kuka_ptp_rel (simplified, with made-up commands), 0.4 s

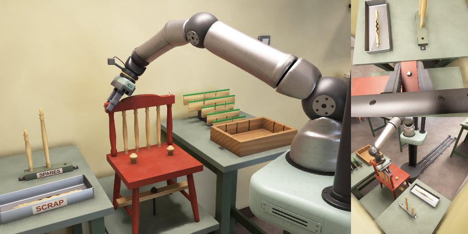R joints -12 61 -28 58 68 68 80, 771 118 248, 22 58 -78, 94 -34 1, 24. Torso joints 585. Base. Camera -215 820 585, 65 -70 -30, -74 -68 -1

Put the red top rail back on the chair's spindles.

PTP_REL {A1 0.12, A2 -0.10, A3 0.28, A4 0.41, A5 0.38, A6 -0.31, A7 -0.63}
GRIP(43.8)
